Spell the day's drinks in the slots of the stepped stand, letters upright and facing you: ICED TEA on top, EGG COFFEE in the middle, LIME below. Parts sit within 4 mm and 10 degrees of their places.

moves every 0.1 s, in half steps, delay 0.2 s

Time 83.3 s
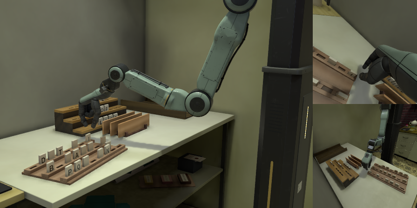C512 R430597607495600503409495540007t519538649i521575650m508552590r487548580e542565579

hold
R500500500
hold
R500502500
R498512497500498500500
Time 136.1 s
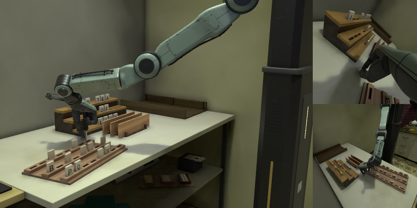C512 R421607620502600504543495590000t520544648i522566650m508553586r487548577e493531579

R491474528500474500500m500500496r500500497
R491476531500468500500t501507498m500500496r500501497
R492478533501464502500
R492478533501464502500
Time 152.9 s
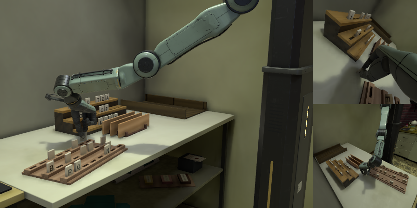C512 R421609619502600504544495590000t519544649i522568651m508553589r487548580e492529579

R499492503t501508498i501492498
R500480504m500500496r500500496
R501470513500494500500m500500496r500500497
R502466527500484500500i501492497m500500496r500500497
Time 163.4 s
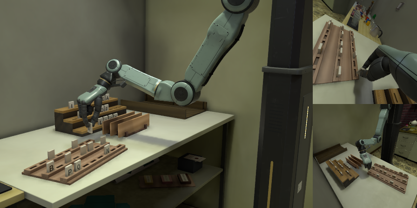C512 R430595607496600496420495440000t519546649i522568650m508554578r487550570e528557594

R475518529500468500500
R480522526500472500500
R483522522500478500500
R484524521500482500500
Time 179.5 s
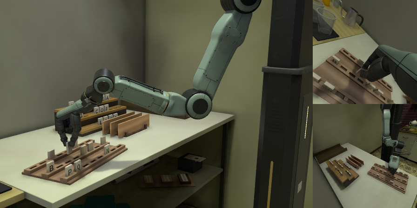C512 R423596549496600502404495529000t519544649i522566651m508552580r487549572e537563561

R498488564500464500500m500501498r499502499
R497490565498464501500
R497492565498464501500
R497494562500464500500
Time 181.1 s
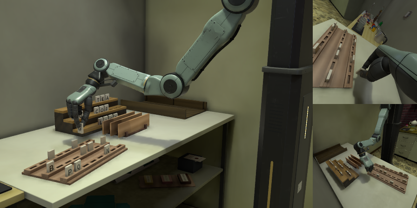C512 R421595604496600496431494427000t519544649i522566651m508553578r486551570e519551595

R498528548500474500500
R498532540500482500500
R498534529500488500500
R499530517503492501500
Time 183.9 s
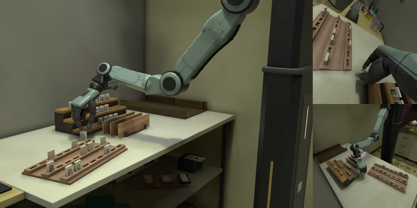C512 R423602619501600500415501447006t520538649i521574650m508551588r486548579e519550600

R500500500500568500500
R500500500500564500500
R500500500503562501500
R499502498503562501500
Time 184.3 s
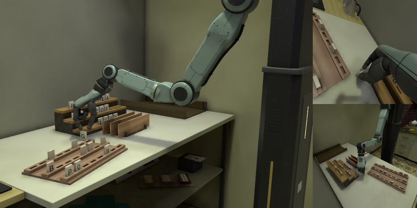C512 R423601618500600499400500496007t520538649i521574650m508552590r486548579e529558591

R499502498502562499500
R499500498502562499500
R500502500502564499500
R500502500502564499500
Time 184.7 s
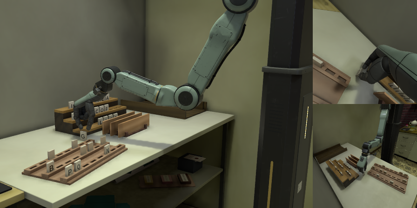C512 R423601618500600499409500542007t520538649i521574650m508552590r486548579e532561585

R499500498502566499500
R499500498500566500500
R498502501499570498500
R498502501501572497500
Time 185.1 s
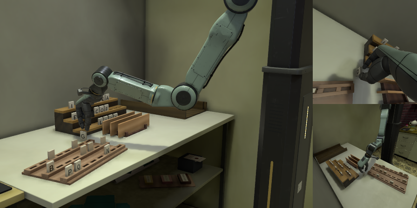C512 R423601618499600500441500581007t520538649i521574650m508552590r486548579e529560580

R499500498501574497500
R499500498501574497500
R499498498501574497500
R500500500501570497500
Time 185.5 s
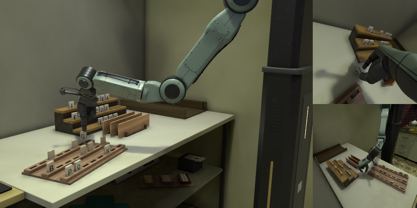C512 R423602618499600499492500600007t520538649i521574650m508552590r486548579e517553578

R500498500499562498500
R502498499499540498500
R502498499499516498500
hold
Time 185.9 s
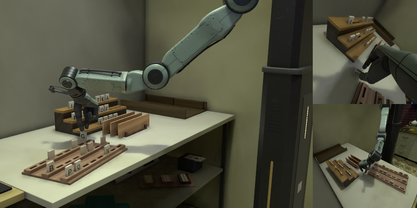C512 R422602618499600500540500592007t520538649i521574650m508552590r486548579e501540579

R500498500500500500500
hold
hold
hold
R494512501505502497500
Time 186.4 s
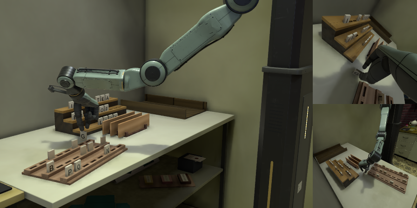C512 R423602618500600500544500590007t520538649i521574650m508552590r486548579e499537579

R489522504509504495500t500502499
R490526503507504496500t500506499i500497500
R495524503t500506500
R498518501t500504500i500496500
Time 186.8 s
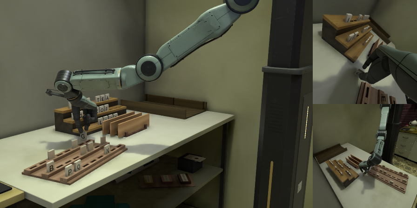C512 R421605619502600504545496589006t520539649i521574650m508552590r486548579e495532579

R498510501t500503500i501496500
R500506500t500504500i501496500
Ri500496500
Rt500500499i500499500
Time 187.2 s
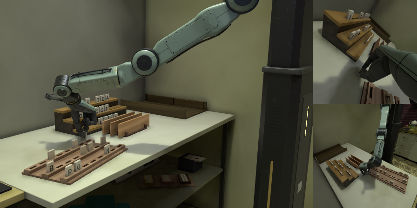C512 R421608619502600505546495589000t520544649i522570650m508552590r486548579e491527579

R501498502t500504498i500495498m500500498r500500499
R499490503t500505498i501494498m500499496r500500496
R499480505500498500500t501506498
R498472513500492500500m500500496r500500496
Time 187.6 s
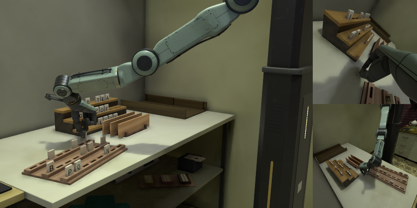C512 R421608619502600505546495589000t520545648i522568650m508552589r486548579e491528579

R499468522500484500500m500500496r500500497
R497464530500476500500m500500496r500501497
R496464537500468500500m500500496r500501497
R496466540500466500500
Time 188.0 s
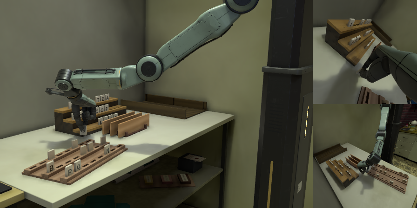C512 R420602623502600505538495593000t520545648i522568650m508552584r486549574e495533580

R496468540500464500500m500500497r500501497
R496470540501464502500
R496472540501464502500m500501498r500501498
R496472540500464500500
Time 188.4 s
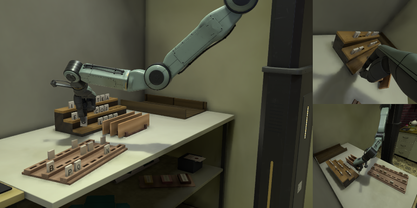C512 R419594632501600505512495599000t520545648i522568650m508552580r486550570e503541582

R496474540500464500500
R494476541501464502500
R496476540501464502500
R496476540501466502500
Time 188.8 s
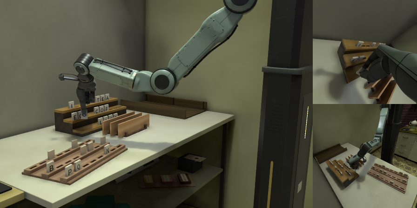C512 R418588640500600505484495599000t520545648i522568650m508553578r486551569e509546587

R496478540501466502500
R496480540500464500500
R496480540500464500500
R494484541500464500500
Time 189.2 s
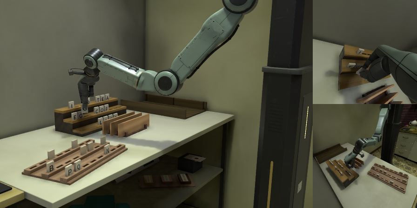C512 R416582650498600505455495589000t520545648i522568650m508553578r486551569e514548593

R494486541501464502500
R497488541501466502500
R496492540499468503500
R496502533498472501500
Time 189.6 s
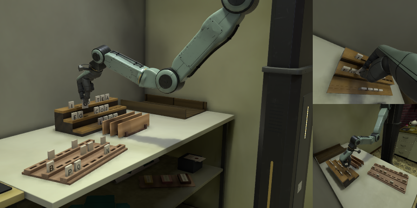C512 R415579659497600504432494573000t520545648i522568650m508553578r486551569e515547600

R497514527500480500500
R499530517500488500500
R499546505
R500544500
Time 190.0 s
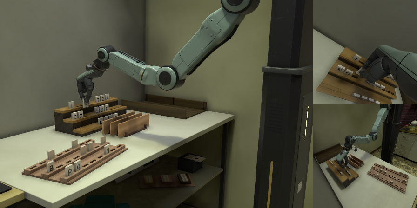C512 R414581665496600503422495562000t520545648i522568650m508553578r486551569e515545605

R502534499
R502518499
hold
R500500500
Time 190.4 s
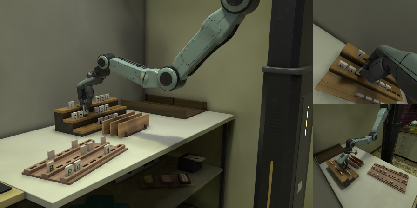C512 R414590665496600503421495561000t520545648i522568650m508553578r486551569e516546605

hold
R500500500501500502500
R502502499503500505500
R503506498507498508500
R503512498506498506500
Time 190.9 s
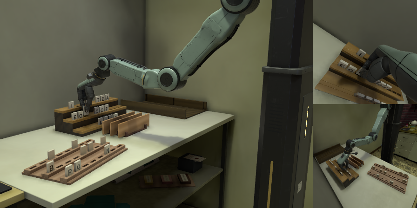C512 R414590665495600503421494561000t520545648i522568650m508553578r486551569e517546605

R502516499
R500510500
R500504500
hold
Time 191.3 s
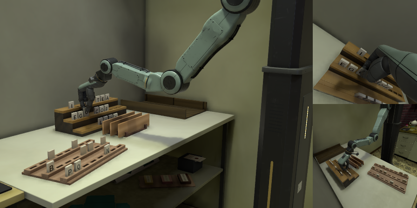C512 R415592665491599507421489560000t520545648i522568650m508553578r486551569e520549603

hold
hold
R500504500t501504499
R500508500t500502500i500498500
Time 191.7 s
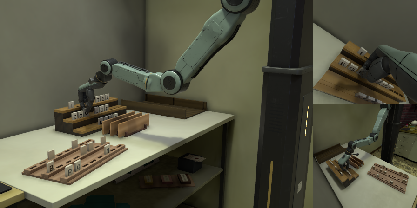C512 R415593665492599507421489560000t520545648i522568650m508553578r486551569e520549603

R500508500t500499500i500501500
R500506500
R500504500
Rt500499500i500501500
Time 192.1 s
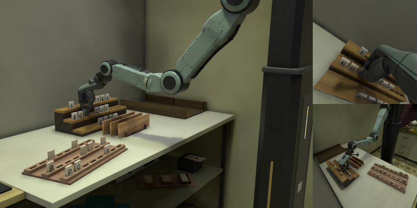C512 R415594665492599507421489560000t520544648i522569650m508553578r486551569e520549603

R500486500t500498500i499503500
R501470497t500496500i499505500
R503464489m500500502r500499502
R505468476t500497500m500498504r500498506
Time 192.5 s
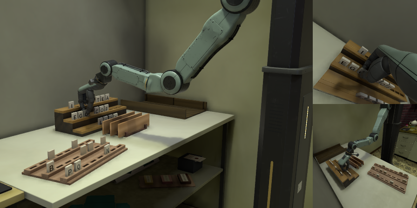C512 R415594665492599507421489560000t519543648i522570650m508553578r486551569e520549603

R509478453499498498500t500498500m500497505r500499507
R513486427499496498500m500498505r500499507
R516490409499494498500m500500503r500500505
R519496403499494498500t500499501m500500503
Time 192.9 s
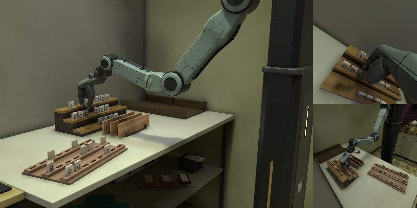C512 R416587659492599506421489560005t519539648i521574650m508551582r486549574e521551600

R520500400499494498500m500500503
R517504399498494497500m500500503
R517506399498494497500m500501502
R519508398498494497500
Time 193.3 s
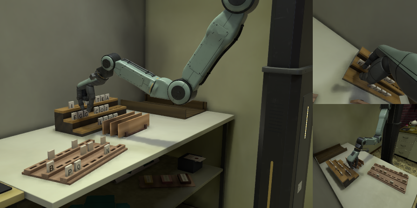C512 R420586639492599506418490556006t519538649i521575650m508550586r486549579e528557590

R519510398499494498500m500501501
R519510398497494499500m499501501
R518512401496494498500
R518514401498494497500m500501501
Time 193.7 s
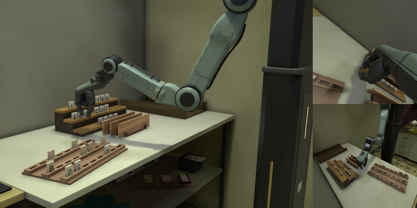C512 R424587616493600505416491553006t519538649i521575650m508551588r486549579e534562581

R518516401499494498500
R518516401499494498500
R519520403496494498500
R518522405496494498500
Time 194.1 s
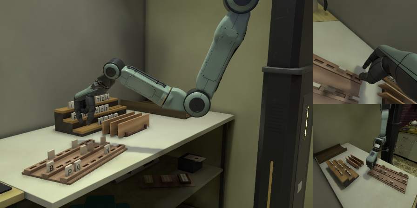C512 R428590594494600504413493549007t519538649i521575650m508552589r486549579e540565574

R516526414499494498500
R513528425499494498500
R509528448
R506524471
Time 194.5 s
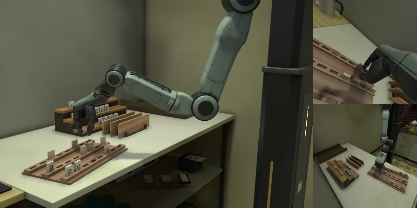C512 R432595573495600503411494546007t519538649i521575650m508552590r486549579e545567568

R503514489
hold
hold
R497510495
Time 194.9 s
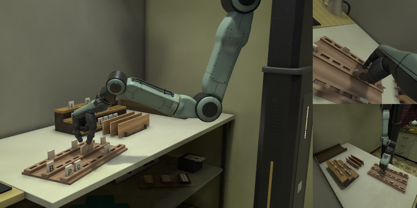C512 R434600565495600503411495544007t519538649i521575650m508552590r486549579e547567567

R495520491498498501500t500503500i500498500
R495526491t500506500i500495500
R497524495t500506500
R499518498500500500500t500506500i501495500
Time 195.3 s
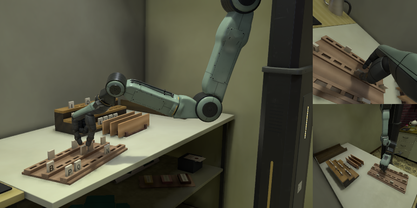C512 R433602564495600502410495544006t519538649i521574650m508552590r486549579e547567567

R500510500t500506500i501495500
Rt500506500i501495500
R500504500t500503499i500496499
R500502500t501507497i501493497m500500496r500500497
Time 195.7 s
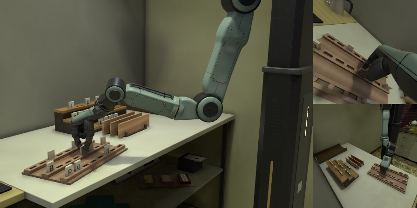C512 R433606564495600502410495544000t519545649i522569651m508552590r486549579e548567566

R500498500
R500488500t501510497i501491497m500500496r500500496
R500474500i501491498m500500496r500500497
R499458503m500500496r500500497
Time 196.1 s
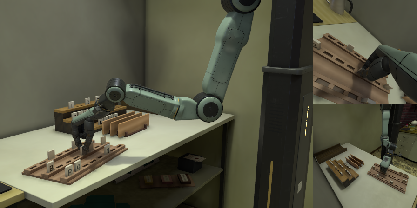C512 R433606564495600502410495544000t519546649i522568650m508553587r486549577e548567566

R499448505500498500500m500500496r500501497
R496456516500488500500
R494470529500480500500m500500497r500501497
R491480540500472500500
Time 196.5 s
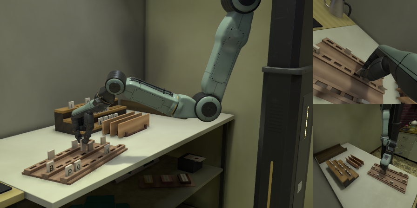C512 R432598564495600502410495543000t519546649i522568651m508553582r486549573e546567566

R490488546500466500500m500501497r500501498
R491494547500462500500
R491498547500462500500
R491500547500462500500
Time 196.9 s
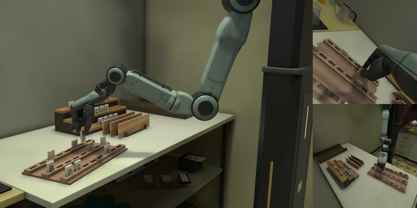C512 R431593572495600501403495524000t519546649i522568651m508553579r486550570e545566570

R491502547500464500500
R490506546500464500500
R490506546500462500500
R491506547500462500500t502509497
